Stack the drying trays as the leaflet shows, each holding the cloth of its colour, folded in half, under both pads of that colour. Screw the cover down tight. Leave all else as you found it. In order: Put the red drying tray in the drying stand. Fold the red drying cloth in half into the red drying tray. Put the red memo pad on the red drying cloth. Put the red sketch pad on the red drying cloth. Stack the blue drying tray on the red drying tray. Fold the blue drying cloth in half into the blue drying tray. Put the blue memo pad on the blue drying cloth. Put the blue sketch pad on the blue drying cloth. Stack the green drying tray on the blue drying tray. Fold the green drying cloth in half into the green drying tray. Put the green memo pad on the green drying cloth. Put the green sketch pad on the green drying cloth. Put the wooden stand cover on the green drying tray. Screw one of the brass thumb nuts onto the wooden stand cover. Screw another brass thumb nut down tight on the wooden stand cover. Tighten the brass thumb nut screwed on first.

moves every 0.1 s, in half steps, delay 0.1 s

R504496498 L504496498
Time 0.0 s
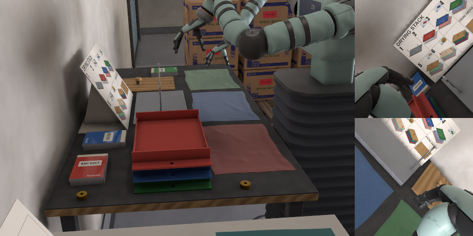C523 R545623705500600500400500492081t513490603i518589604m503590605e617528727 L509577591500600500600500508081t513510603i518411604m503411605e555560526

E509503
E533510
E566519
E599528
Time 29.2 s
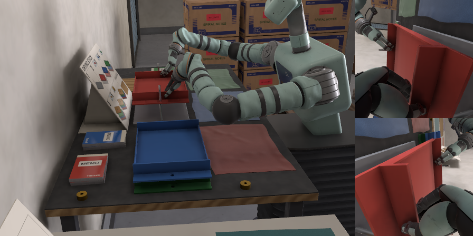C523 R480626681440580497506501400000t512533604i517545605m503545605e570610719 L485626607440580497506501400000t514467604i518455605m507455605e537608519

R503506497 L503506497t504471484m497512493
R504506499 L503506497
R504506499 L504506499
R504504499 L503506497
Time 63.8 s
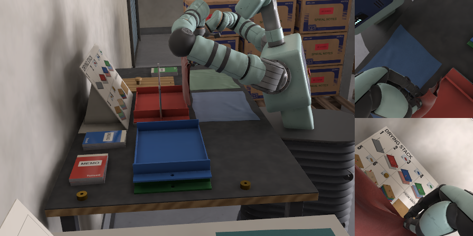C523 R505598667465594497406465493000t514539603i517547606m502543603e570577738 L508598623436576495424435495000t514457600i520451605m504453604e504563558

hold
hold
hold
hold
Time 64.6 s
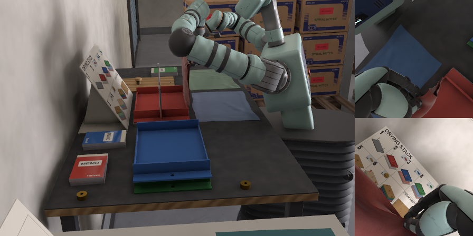C523 R505598667465594497406465493000t514539603i517547606m502543603e570577738 L508598623436576495424435495000t514457600i520451605m504453604e504563558

hold
hold
hold
hold
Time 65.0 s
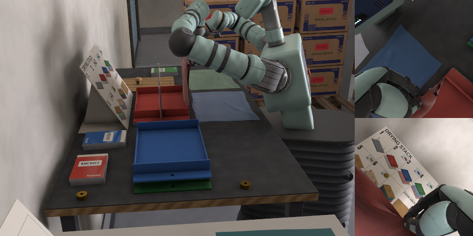C523 R505598667465594497406465493000t514539603i517547606m502543603e570577738 L508598623436576495424435495000t514457600i520451605m504453604e504563558

hold
hold
R494496499 L494498499
R486498497 L486498497
R473498496 L473498496
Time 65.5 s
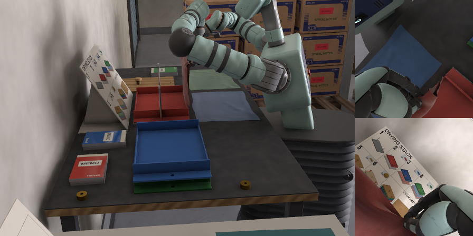C523 R504598667465594497406465493000t514539603i517547606m502543603e569577738 L507598623436576495424435495000t514457600i520451605m504453604e503564558

R461498494 L461498494
R449498495 L449498495
R444498494 L442498495
R441498493 L442498495
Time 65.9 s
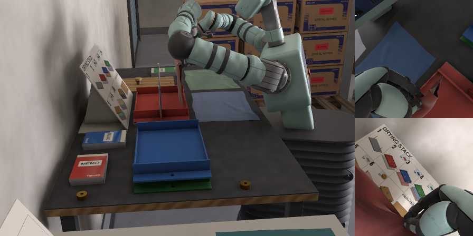C523 R494599666466594497406466493000t514539603i517547606m502543603e562580735 L497599622436577495423436495000t514457600i520451605m504453604e502567556

R442498495 L442498495
R442496495 L442498495
R442496495 L442498495
R441496493 L442498495
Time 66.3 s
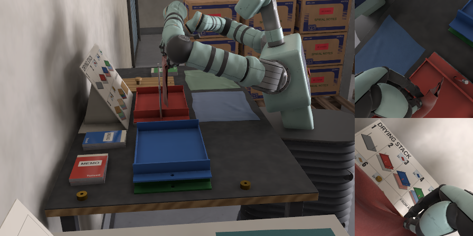C523 R480599665466594497406466493000t514539603i517547606m502543603e555583729 L483599621436577495423436495000t514457600i520451605m504453604e501570557

R442498495 L442498495
R442496495 L442498495501500502500
R442496495 L442498495
R442496495 L442496495
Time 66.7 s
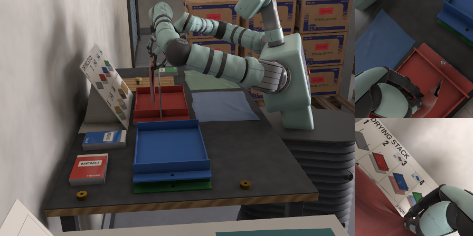C523 R466599664466594497406466493000t514539603i517547606m502543603e548585723 L470599620436577495423436494000t514457600i520451605m504453604e500573559

R442498495501500502500 L442496495
R445498495 L445498495
R449500495 L450500496e496522531
R459502495 L460504497e494524532
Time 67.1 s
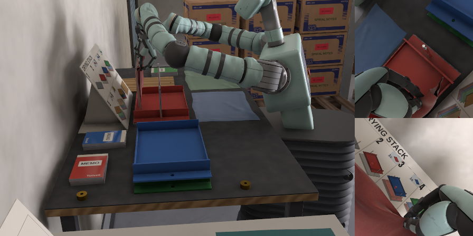C523 R453600663466594498406466493000t514539603i517547606m502543603e541586715 L456600619436577495423436494000t514457600i520451605m504453604e499575565

R469506496 L470508498
R480510499 L482510497
R490514499 L492514498
R497514499 L499516498
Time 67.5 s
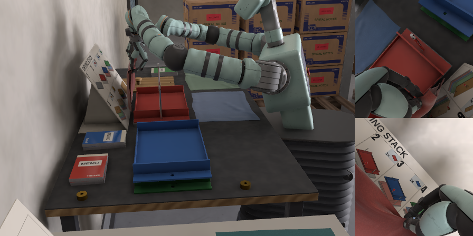C523 R446602663466594498406466493000t514539603i517547606m502543603e539588711 L450602619436577495423436495000t514457600i520451605m504453604e499579567

R502516499 L503514501
R509516499 L509514499
R514512500 L514512500
R522510500 L520510501
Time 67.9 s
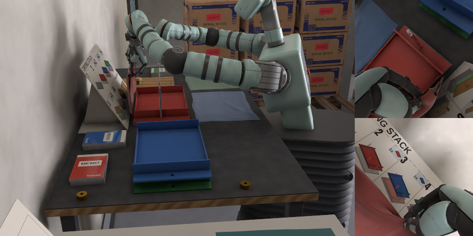C523 R447606663466594498406466493000t514539603i517547606m502543603e540591713 L450606619436577495424436495000t514457600i520451605m504453604e498581566

R525510503 L524510501
R527510502 L528512499501500497500
R527512502 L528512499
R527514502 L527514502501500497500
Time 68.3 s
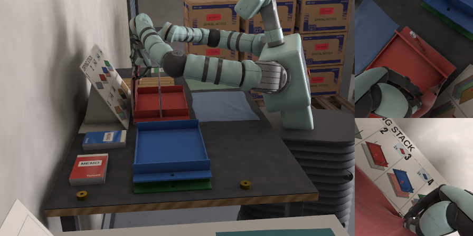C523 R452609663465594498407465493000t514539603i517547606m502543603e542592717 L455610619436577495423436494000t514457600i520451605m504453604e498583562

R527516502 L527516502500500496500
R529516500 L529516500500500496500
R532518501e511504514 L532516501501500494500
R530516502 L532516501
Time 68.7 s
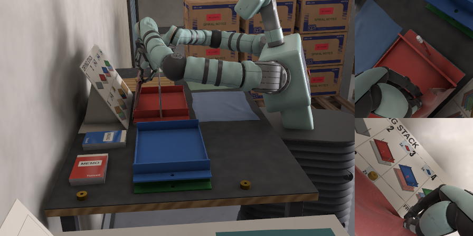C523 R458614663465594498406465493000t514539603i517547606m502543603e545594721 L461614620438579495422438494000t514457600i520451605m504453604e497585560

R530516502 L531516499500500496500
R532518501 L529516500500500496500
R532518501 L530516502501500494500
R530516502 L532518501
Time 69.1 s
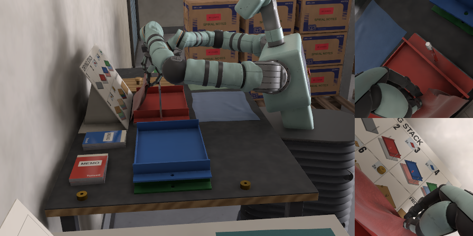C523 R464618664465594498407465493000t514539603i517547606m502543603e548596725 L467618620441580496420441494000t514457600i520451605m504453604e497587557

R532516501 L531516499500500496500
R532516501 L529516500500500496500
R530518502 L530518502501500494500
R529518500 L530518502501500494500
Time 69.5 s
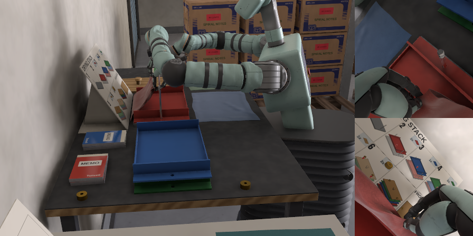C523 R471623665465594498407465493000t514539603i517547606m502543603e552598728 L474623620443582496418443494000t514457600i520451605m504453604e497589556

R529520500 L529518500
R527520502 L528520499500500496500
R527520502 L529520500501500494500
R529520500 L527520502501500494500
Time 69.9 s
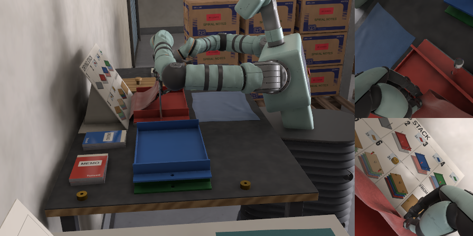C523 R476628665465594498406465493000t514539603i517547606m502543603e555601731 L480628621446584496416446494000t514457600i520451605m504453604e497592555

R529520500 L526520500501500494500
R527520502 L526520500501500494500
R526520500 L526518500500500496500
R526520500 L524520501500500496500
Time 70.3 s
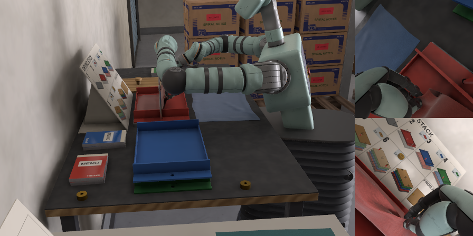C523 R482633665465594498406465493000t514539603i517547606m502543603e558604733 L486633621449586496414449493000t514457600i520451605m504453604e497595554

R524520501 L524520501501500494500
R523520502 L524518501501500494500e499526503
R523518499 L522518500501500494500
R522518500 L522518500500500496500
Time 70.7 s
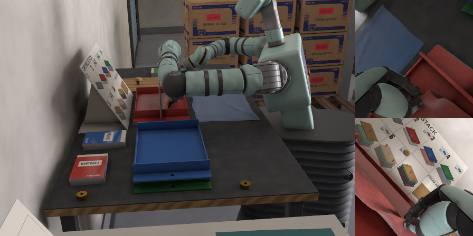C523 R487638666465594498406465493000t514539603i517547606m502543603e560607735 L491638622453588497412452493000t514457600i520451605m504453604e497600554

R522518500e510506505 L522516500500500496500
R522516500499500498500 L521516499501500494500
R519512500 L518514498501500494500
R516512499 L516512499500500496500
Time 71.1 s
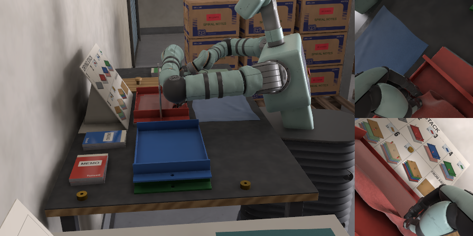C523 R492642666466594497406466493000t514539603i517547606m502543603e563609736 L495642622456590497411456493000t514457600i520451605m504453604e497603554

R512510500 L513510501
R510506501 L510506501501500497500
R507502500 L506502498
hold
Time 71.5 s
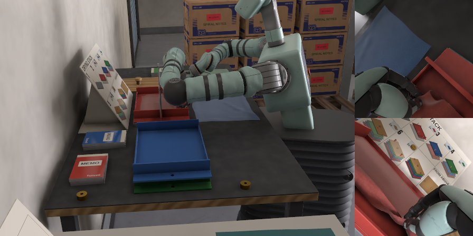C523 R494645666466594497406466493000t514539603i517547606m502543603e564610736 L497645622458591497410458493000t514457600i520451605m504454604e498604554

R503498498
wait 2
L502496499500500500500
hold
Lm500509496
hold
L502498499
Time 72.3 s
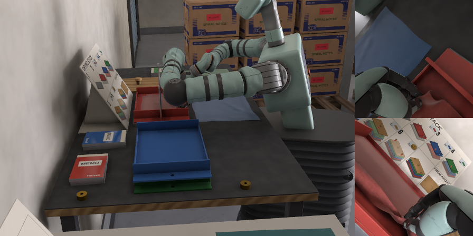C523 R494645666466594497406466493000t514539603i517547606m502543603e564610736 L497645622458591497409458493000t514457600i520451605m504454604e498604554

Rt503521488i499481491m501496498 Lt502486492i496516493m500507497
R502496499t501508496i500490496m501500500 L503498498501500497500t500499499i497508497m500502499
R502494499t499491501i500503499m501508502 L503494498500502493500t500514504i498499500m499495501
Rt499493502i500500499m501504502 L502492499501502490500t500514504i500501500m499496501
R502492499t499487502i499505500m501509502 L500492500501500490500t499520504i500496500m500491501
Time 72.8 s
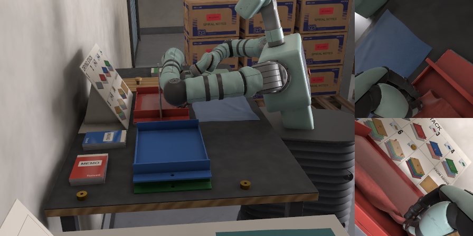C523 R494644666466594497406466493002t513533604i518548605m503548605e564610736 L497644622463593498407463494004t513467603i518450605m503451605e498604554

R502492499t499494501i500503501m500503501 L500490500501498490500t499508502i500498500m500495501
R503492498t500492500i500507500m500507500 L502490499501500490500t500507501i500494500m500493501
R503492498t500499500i500501500m500501500 L501490497501500490500t500501500i500498500m500497500
R504490500t500495500i500505500m500505500 L502488499500500493500t500504500i500495500m500495500
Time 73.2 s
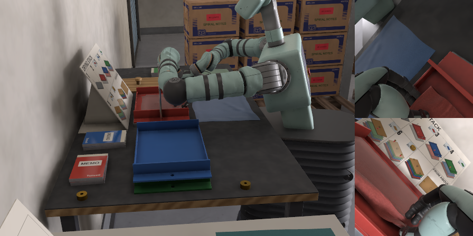C523 R494643666466594497406466493016t513525605i518554605m504554605e564609736 L497643622470595498405470493020t513477605i518445605m503444605e497604554

R504488500t500499500i500501500m500501500 L504488500500500493500t500501500i500499500m500499500
R506482498t500495500i500505500m500505500 L506484498t500503500i500497500m500497500
R509478499t500499500i500501500m500501500 L508478497501500497500t500501500i500499500m500499500
R510472501t500496500i500504500m500503500 L512474500t500503500i500497500m500498500
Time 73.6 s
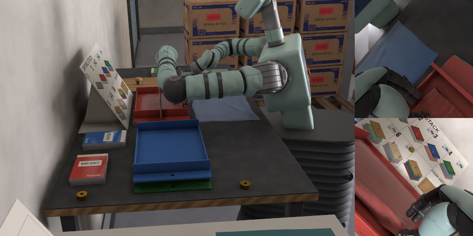C523 R495640666466594497406466493023t512522605i518557605m504558605e564607737 L498640622474597498404474493025t512479605i518442605m503441605e497601554

R512470500 L512470500500498500500i500498500
R511466502500494500500 L512468497500492500500
R509462506500488500500 L510464494500486500500
R508460509500484500500 L511462491500480500500
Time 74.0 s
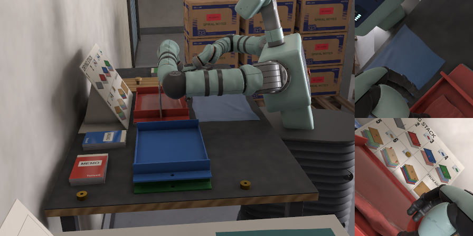C523 R497633667466594496407466489028t512519605i518560605m503559605e566602739 L501633622474597497404474487028t512481605i518440605m503440605e497596553

R506458513500480500500 L511458491500474500500
R505454516501478502500 L510456489500472500500
R505454516500476500500 L510458489500472500500
R504456514500476500500 L510460489500472500500
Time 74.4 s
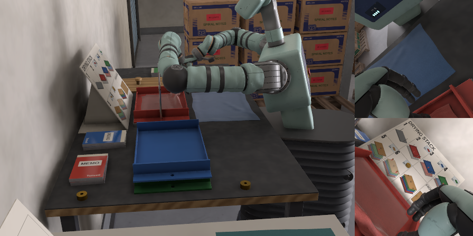C523 R498624670467594490410466473028t512519605i518560605m504559605e574594743 L503624620475596491409474468028t512481605i518440605m503440605e498590548

R503460512500480500500 L510460489502474499500
R504468509500484500500 L506468491502480499500
R503478505500488500500 L503478493500486500500
R502486503 L502488496499492498500
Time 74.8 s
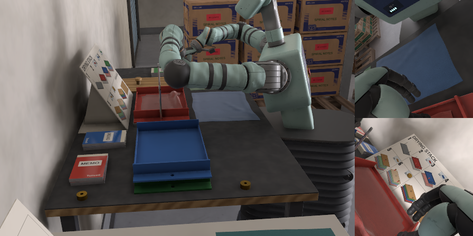C523 R499618673469594486414466462028t512519605i518560605m504559605e579590745 L504618618477597488415474454028t512481605i518440605m503440605e499585545

hold
hold
hold
L502496492501496502500t500503500i500497500m500497500
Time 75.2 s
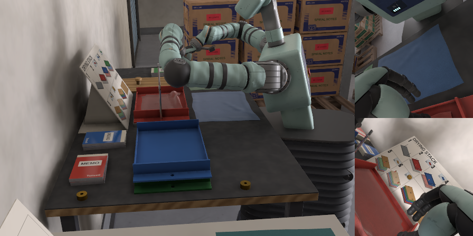C523 R499617673469594486414466462028t512519605i518560605m504559605e580589745 L504617618478597487416475453028t512481605i518440605m503440605e499585545

L503492482503492501500t500502500i500498500m500498500
L500490467506484501500t500505500i500495500m500495500
L498488456510478501500t501502500i500498500m500498500
L496484446512472500500t501506500i500494500m500494500
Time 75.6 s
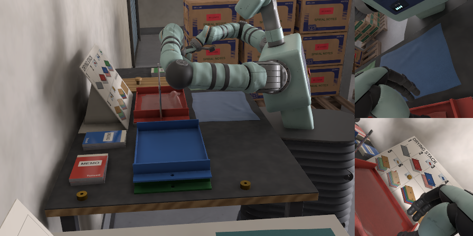C523 R499617673469594486414466462028t512519605i518560605m504559605e580589745 L504616612478597489422476442036t512485605i518436605m503436605e502585536

L494482439511468498500t500502500i500499500m500499500
L495482437512468500500t500507500i500494500m500494500
L495484437510468501500t500502500i500498500m500499500
L496484438510466501500t500507500i500493500m500494500
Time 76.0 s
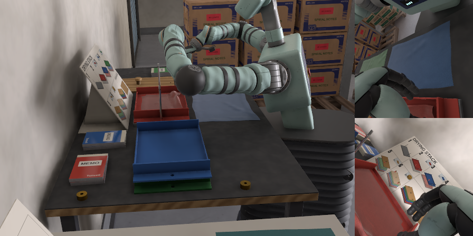C523 R499617673469594486414466462028t512519605i518560605m504559605e580589745 L502613598480598493439482423046t513490605i518431605m503431605e512584517

L496482438512466500500t500502500i500498500m500498500
L495482437512468500500t500507500i500494500m500493500
L493484438511468498500t500503500i500498500m500497500
L488486441509466499500t500506500i500494500m500494500
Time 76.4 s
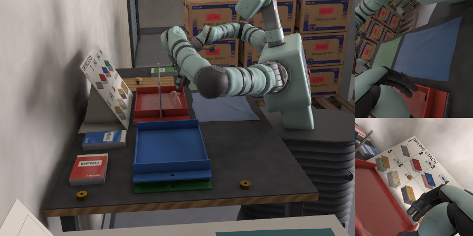C523 R499617673469594486414466462028t512519605i518560605m504559605e580589745 L501609584482598497461490409057t513495605i518426605m503426606e528579502

L480490444507466500500t500503500i500497500m500497500
L474492445506466498500t500505500i500495500m500495500
L468494447506466498500
L462498448506466498500t500504500i500496500m500496500
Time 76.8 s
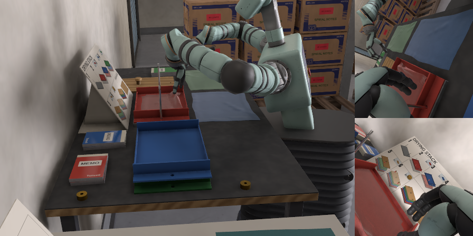C523 R499617673469594486414466462028t512519605i518560605m504559605e579589745 L495608572484599498486496401067t512500605i518421606m503421606e543573496

L459500448503466498500t500504500i500496500m500496500
L459498448503464498500
L460498449504464500500t500503500i500497500m500496500
L461498451504466500500t500502500
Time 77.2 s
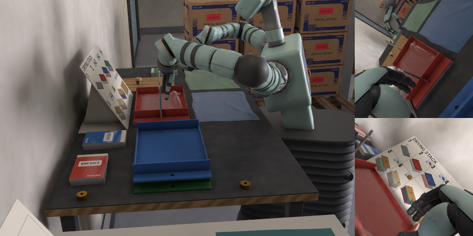C523 R499617673469594486414466462028t512519605i518560605m504559605e579589745 L485608561486599498513500401076t512505605i518416606m503417606e550569494

L460498449504466500500t500503499i500497499m500496499
L460498449503466498500m500498500
L460498449503466498500t500503499i500497499m500497500
L460498449504464500500
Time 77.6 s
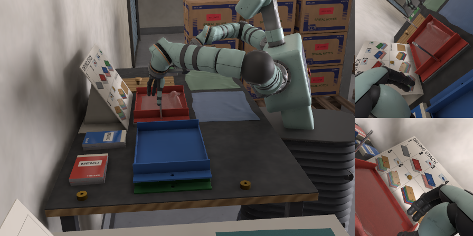C523 R499617673469594486414466462028t512519605i518560605m504559605e579589745 L476609549488599498538503408081t512508604i518413605m503413605e553568494

L460498449504464500500i500499500m500499500
L461498451504464500500t501502500i500499500m500498500
L460502452503466498500
L459506455503466498500
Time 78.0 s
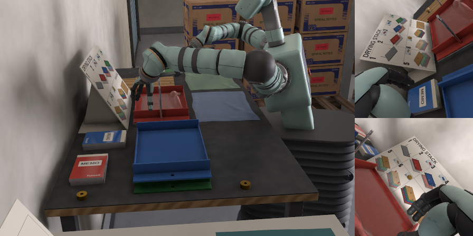C523 R499617673469594486414466462028t512519605i518560605m504559605e579589745 L467609538491600499562505421081t513510603i518411604m503411605e552568494

L459510458503464498500
L456518462502464499500
L455524467502466499500
L456528469501466497500
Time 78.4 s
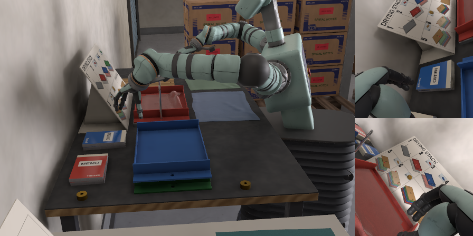C523 R499617673469594486414466462028t512519605i518560605m504559605e579589745 L457614529493600500581505441081t513510603i518411604m503410605e548571494

L454530470501464497500
L454530470502464499500
L454530470500464500500
L454530470499464498500
